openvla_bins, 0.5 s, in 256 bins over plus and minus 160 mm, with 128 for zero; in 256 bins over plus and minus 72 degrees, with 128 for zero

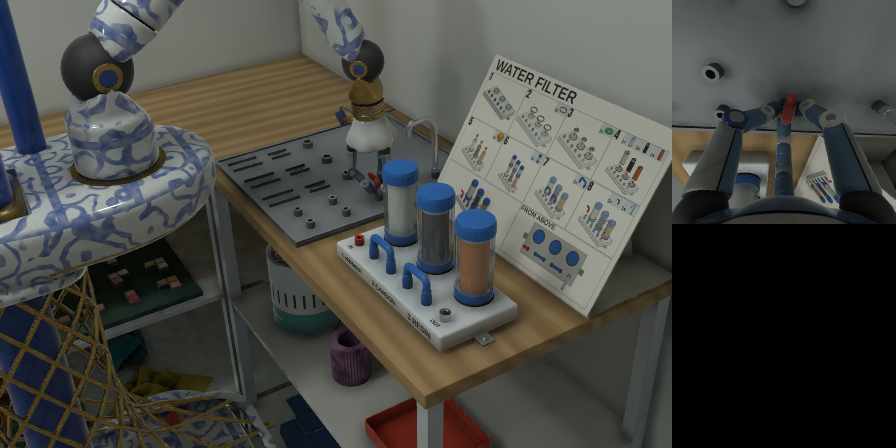R 77 -74 1540, 12 83 55, 99 -17 3, 11, tips 0 -12 147, 12 7 148, -13 7 148. Base. Camera 782, -6 -85 -52

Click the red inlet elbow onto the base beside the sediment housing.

127 122 124 128 128 128 0 128 136 124 119 122 121 137 122 122 128 128 128
